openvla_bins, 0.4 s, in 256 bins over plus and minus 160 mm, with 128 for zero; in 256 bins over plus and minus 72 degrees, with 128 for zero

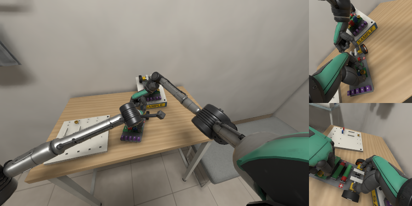R -100 46 643, -8 94 33, -99 -10 7, 37, tips 16 11 125, 15 83 126, 6 43 75, -10 40 66, -21 39 59. L -74 123 551, -2 78 63, 9 63 -77, 8, tips 16 -30 124, 15 -64 126, 6 -43 73, -10 -40 66, -21 -39 59. Base. Head -24 34. Camera 1346, 4 -78 -63

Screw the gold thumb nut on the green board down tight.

128 128 128 128 128 128 92 128 128 128 128 128 128 128 128 128 128 128 128 128 128 128 128 128 128 129 126 127 0 129 121 125 130 136 125 128 128 125 128 128 126 128 128 126 128 128 128 128 128
